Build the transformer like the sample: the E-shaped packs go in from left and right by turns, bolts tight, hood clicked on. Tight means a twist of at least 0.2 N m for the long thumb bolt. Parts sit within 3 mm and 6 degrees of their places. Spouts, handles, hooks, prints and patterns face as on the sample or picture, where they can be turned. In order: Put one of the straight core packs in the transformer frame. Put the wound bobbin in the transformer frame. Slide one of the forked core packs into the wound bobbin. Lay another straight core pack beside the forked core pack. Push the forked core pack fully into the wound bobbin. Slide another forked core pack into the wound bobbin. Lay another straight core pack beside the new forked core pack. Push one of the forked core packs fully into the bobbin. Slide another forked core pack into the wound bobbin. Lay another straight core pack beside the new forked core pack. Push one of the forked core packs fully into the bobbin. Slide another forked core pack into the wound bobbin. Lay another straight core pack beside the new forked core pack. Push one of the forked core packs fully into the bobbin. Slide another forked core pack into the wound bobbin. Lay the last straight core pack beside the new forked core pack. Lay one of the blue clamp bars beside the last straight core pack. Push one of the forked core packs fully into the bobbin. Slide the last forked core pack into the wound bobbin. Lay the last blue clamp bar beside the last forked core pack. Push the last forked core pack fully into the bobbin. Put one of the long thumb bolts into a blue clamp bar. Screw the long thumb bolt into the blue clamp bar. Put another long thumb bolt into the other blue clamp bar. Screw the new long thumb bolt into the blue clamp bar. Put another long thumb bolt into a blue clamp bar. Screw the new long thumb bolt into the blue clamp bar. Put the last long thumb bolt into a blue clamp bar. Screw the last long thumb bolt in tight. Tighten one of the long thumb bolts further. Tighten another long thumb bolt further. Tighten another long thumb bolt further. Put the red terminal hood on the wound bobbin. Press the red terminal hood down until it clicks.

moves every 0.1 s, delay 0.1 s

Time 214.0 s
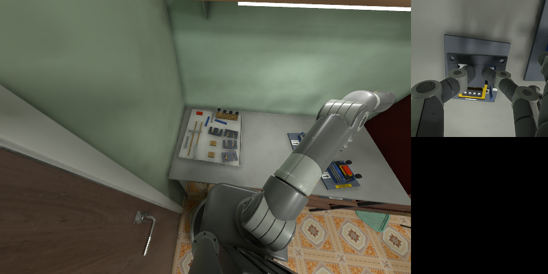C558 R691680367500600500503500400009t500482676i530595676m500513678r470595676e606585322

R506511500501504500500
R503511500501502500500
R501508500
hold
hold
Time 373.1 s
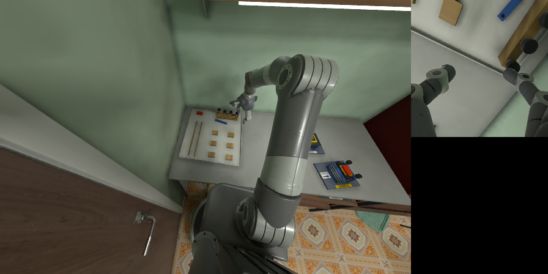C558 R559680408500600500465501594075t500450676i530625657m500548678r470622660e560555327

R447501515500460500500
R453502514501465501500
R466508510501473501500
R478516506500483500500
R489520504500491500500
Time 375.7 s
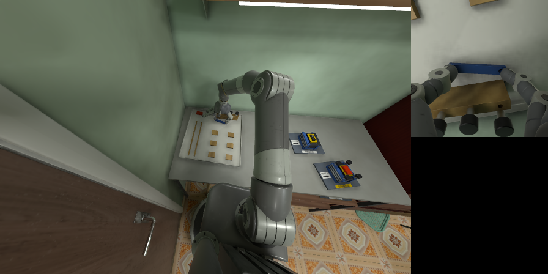C558 R529702416500600500408500540067t500454676i530624657m500544678r470621661e551574340

Rt500527493m500460487r500493505
Rt500524495i500492506m500464490r500494504
Rt500522495i500492506m500468491r500497502
Rt500520496i500492506m500470492r500499500
Rt500519496i500492505m500472493
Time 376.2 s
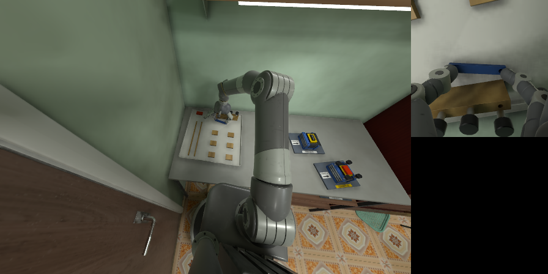C558 R529702416500600500408500540067t500454676i530613667m500544678r470606671e551574340

R500497500t500518497m500473494
R500493500t500517497i500497502m500474494
R500494500i500495503r500505497
Ri500495503m500475494
R500499500t500516497i500497501
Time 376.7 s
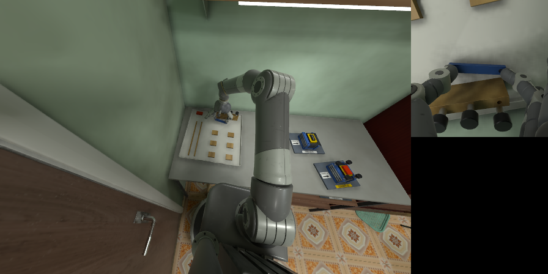C558 R529700416500600500408500540067t500454676i530605672m500544678r470604673e551573340

Ri500498501
Ri500498501
Ri500496502
R500497500
R500491500
R501480499500501500500
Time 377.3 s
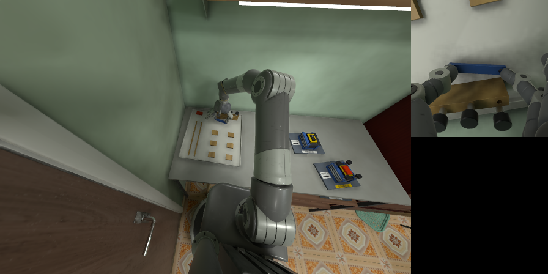C558 R529699416500600500408500540067t500454676i530599675m500544678r470607671e551572340

R503469499500502500500i500498501
R507464497500505500500
R512466495500510500500
R520473494500516500500
R529482492499522500500
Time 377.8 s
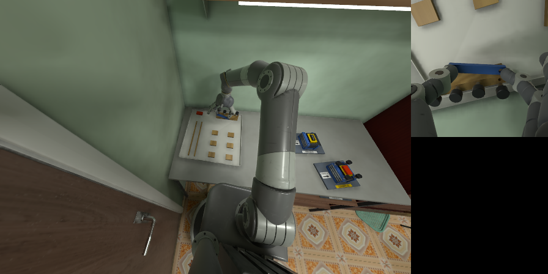C558 R532684415500600500412500548067t500454676i530597676m500544678r470607671e553562334

R537490489499529500500
R545496486500536500500
R551499484500540500500
R554500483499542500500
R556500483499543500500
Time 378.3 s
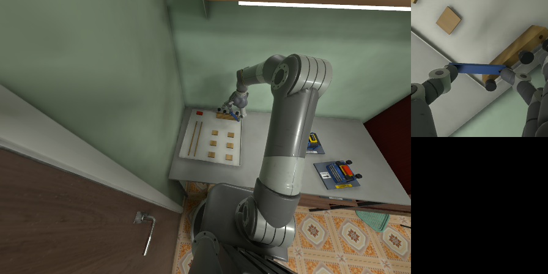C558 R554678409500600500455500589067t500454676i530597676m500544678r470607671e558554326

R556500483500543500500
R555499483500544499500
R555500482500544499500e514497493
R555500483500543500500e515499494
R556500482500543500500
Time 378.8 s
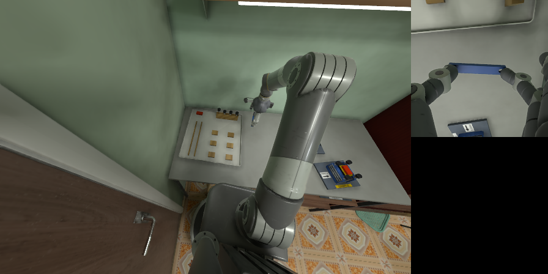C558 R585679399500600500538500593067t500454676i530597676m500544678r470607671e565551321

R555500483500543500500
R555500483500544500500
R555500483500544499500
R556499482500544499500
R555499483500543500500
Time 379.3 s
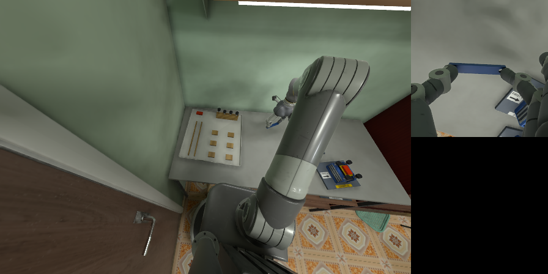C558 R616679389500600500595500531067t500454676i530597676m500544678r470607671e572553321

R555500483500543500500
R556500483500544499500
R555500483500544499500
R555500483500543500500
R555500483500543500500
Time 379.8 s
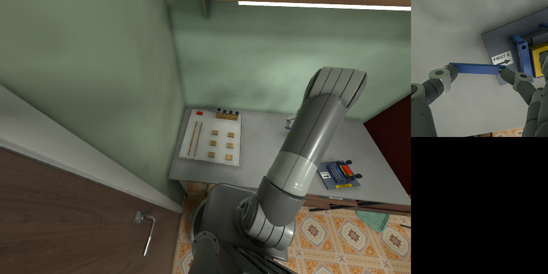C558 R647679379500600500586500448067t500454676i530597676m500544678r470607671e581561324

R554500483500542499500
R551500484500540499500
R544499486500535499500
R537500488500529499500
R527503491501522499500
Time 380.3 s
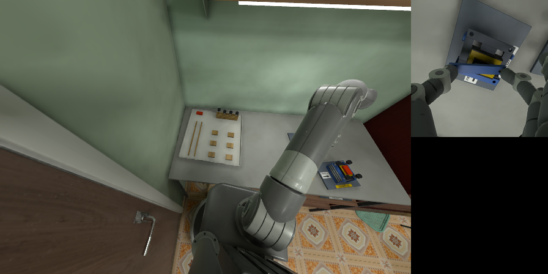C558 R675679370500600499524500403067t500454676i530597676m500544678r470607671e594575326

R518508495501515499500
R511512497500508499500
R505514499500503500500
R502510499
hold
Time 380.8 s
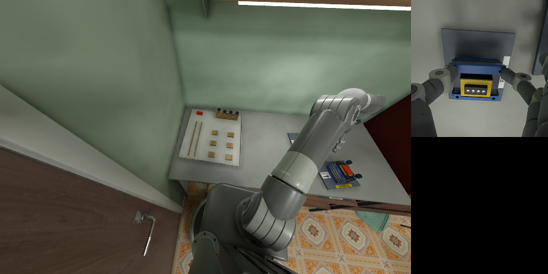C558 R685684367500600500498500400067t500454676i530597676m500544678r470607671e601584325

hold
R499499501500501500500
hold
hold
R500500501500502500500
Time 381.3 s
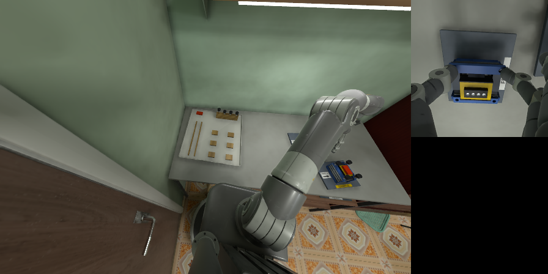C558 R685685367500600500497500400067t500454676i530597676m500544678r470607671e601584326

R501501502500504500500
R500504501500504500500
R498506500
R496504500
R496501500
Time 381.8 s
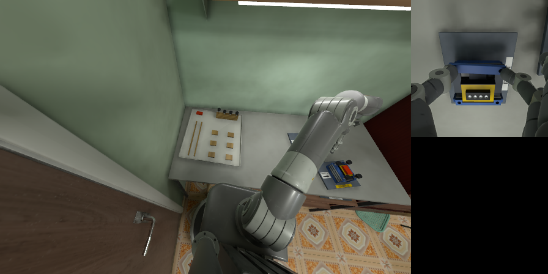C558 R685686368500600500492500400067t500454676i530597676m500544678r470607671e601585326

R497500499
R499500498
R500500498
R500500498
R500500498500499500500
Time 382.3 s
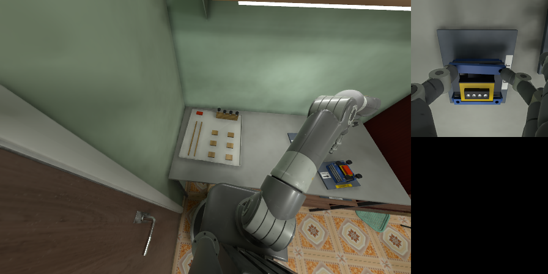C558 R684687367500600500492500400067t500454676i530597676m500544678r470607671e600584327

R499500499500498500500
R499500499500497500500
R499500499500497500500
R499500500
R500500501500499500500
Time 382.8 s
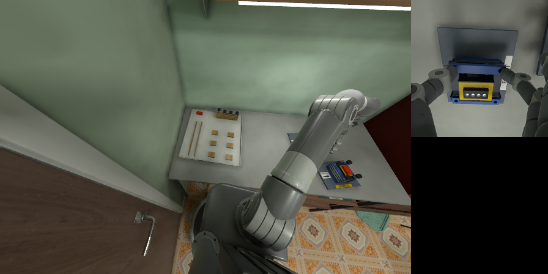C558 R683687367500600500496500400067t500453676i530597676m500543678r470607671e600584326

hold
hold
hold
Rt500484500i500516490m500513500r500508494
Rt500475498i500520488m500519499r500509494
Rt500466496i500520487m500521500
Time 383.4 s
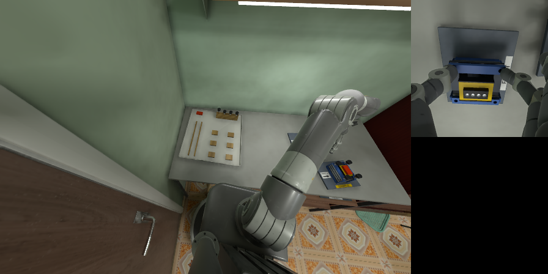C558 R684687367500600500497500400067t500453676i530599675m500543678r470608670e600584326

Rt500489499i500518486m500508500r500508494
Rt500506500m500496500r500511491
Rt500514502m500492500r500510491
Rt500512501m500493500r500507493
hold
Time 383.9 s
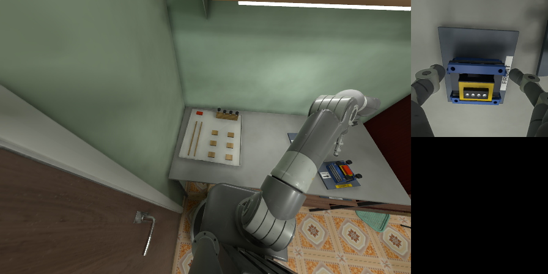C558 R683687367500600500497500400096t500437675i530625656m500556678r470622659e600584326

Rr500505495
hold
hold
hold
R502497500t500504500i500499501m500496500r500502498
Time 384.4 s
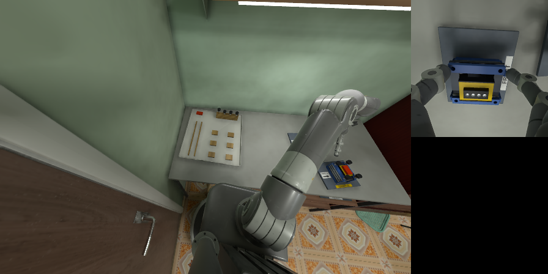C558 R683687367500600500497500400087t500443676i530626656m500553678r470623658e600584326

R505495500499501500500t500505500m500495500
R513497501t500505500m500495500
R519502502499501500500t500505500m500496500
R515510500499501500500t500505500
R505516500t500506500i500497502m500490499r500502498
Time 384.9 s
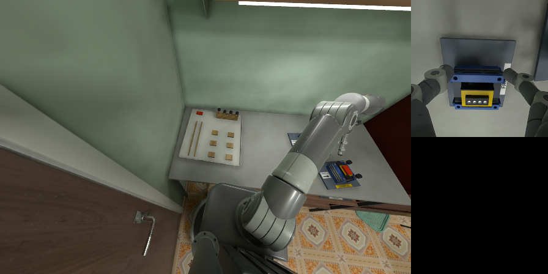C558 R689687368500600498495498400076t500448676i530625656m500547678r470622660e604589325

R498514501t500503500i500499500m500499500r500503497
R496510501
R496505500i500502499r500503497
R495502500i500501500
R494499500
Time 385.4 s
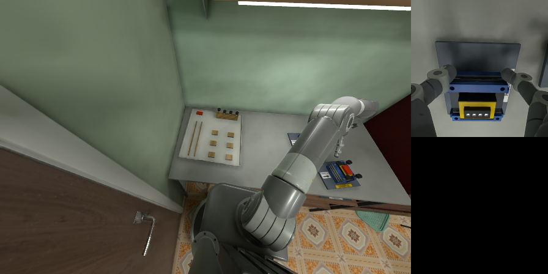C558 R689692368500600498495498400070t500452676i530625656m500545678r470620661e605593326

R494500500i500499501r500503497
R495500500
R495500500r500503497
Rm500501500r500503497
Rr500503497
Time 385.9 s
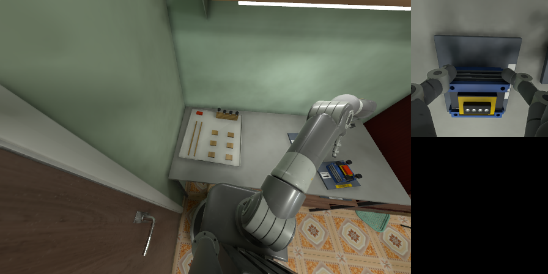C558 R686692368500600498495499400071t500452676i530624657m500546678r470618663e603590327

Rr500503497
Rt500500501
R500498500t500504500m500496500r500508493
R504493500t500512500m500488500
R507486500t500512500
R504474500t500512500m500488500
